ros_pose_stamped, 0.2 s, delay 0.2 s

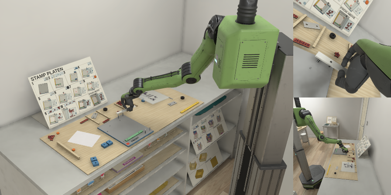R 452 -523 54, -4 -1 -100, 53 -85 -1, 3, tips 19 33 106, 19 58 108, 7 45 63, -10 43 56. Base. Camera 505 1141 1067, -8 -87 -49, -100 9 2
pose: {position: {x: 0.4517, y: -0.5227, z: 0.0537}, orientation: {x: -0.961, y: -0.275, z: 0.019, w: 0.001}}
gripper: {position: 0.0029}
thumb: {thumb_x: 0.0187, thumb_y: 0.0334, thumb_z: 0.1063}
index: {index_x: 0.0193, index_y: 0.0580, index_z: 0.1078}
middle: {middle_x: 0.0065, middle_y: 0.0446, middle_z: 0.0627}
ring: {ring_x: -0.0101, ring_y: 0.0429, ring_z: 0.0558}
base: {forward: 0.0000, left: 0.0000, turn_left: 0.000}

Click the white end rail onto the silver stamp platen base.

pose: {position: {x: 0.4516, y: -0.5225, z: 0.0542}, orientation: {x: -0.961, y: -0.274, z: 0.019, w: 0.000}}
gripper: {position: 0.0000}
thumb: {thumb_x: 0.0180, thumb_y: 0.0381, thumb_z: 0.1040}
index: {index_x: 0.0200, index_y: 0.0522, index_z: 0.1043}
middle: {middle_x: 0.0065, middle_y: 0.0446, middle_z: 0.0626}
ring: {ring_x: -0.0101, ring_y: 0.0429, ring_z: 0.0557}
base: {forward: -0.0002, left: 0.0000, turn_left: 0.149}
